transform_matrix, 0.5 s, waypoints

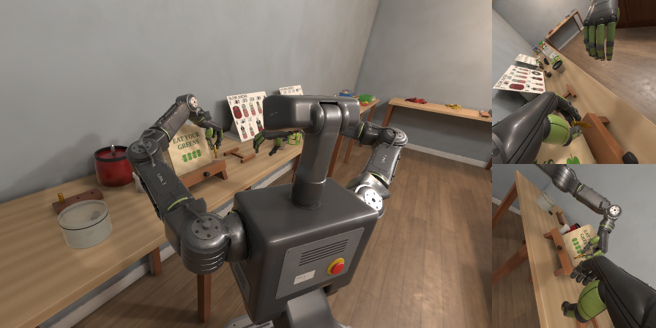R 477 -143 164, 31 15 -94, 27 93 24, 46, tips 15 16 124, 21 77 126, 4 77 125, -13 78 121, -27 80 109. L 590 43 156, -1 -5 -100, -37 93 -5, 4, tips 15 -38 124, 23 -59 125, 7 -56 125, -10 -43 56, -22 -42 51. Base. Camera -306 305 548, 81 -38 -45, -39 -92 8
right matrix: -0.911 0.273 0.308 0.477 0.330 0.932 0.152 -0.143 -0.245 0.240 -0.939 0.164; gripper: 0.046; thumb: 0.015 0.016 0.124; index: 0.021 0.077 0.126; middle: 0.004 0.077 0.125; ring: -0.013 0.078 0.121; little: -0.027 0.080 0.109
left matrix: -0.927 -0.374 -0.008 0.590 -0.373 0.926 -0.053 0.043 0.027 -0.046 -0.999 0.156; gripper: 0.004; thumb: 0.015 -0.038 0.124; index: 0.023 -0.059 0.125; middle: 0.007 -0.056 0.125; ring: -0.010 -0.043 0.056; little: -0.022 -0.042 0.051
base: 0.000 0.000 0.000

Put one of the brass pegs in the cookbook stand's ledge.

right matrix: -0.911 0.273 0.308 0.477 0.330 0.931 0.153 -0.143 -0.245 0.241 -0.939 0.164; gripper: 0.047; ring: -0.012 0.077 0.121; little: -0.027 0.079 0.109
left matrix: -0.930 -0.367 -0.022 0.609 -0.365 0.929 -0.068 0.032 0.046 -0.055 -0.997 0.142; gripper: 0.000; thumb: 0.015 -0.048 0.121; index: 0.022 -0.052 0.123; middle: 0.006 -0.052 0.123; little: -0.021 -0.042 0.051
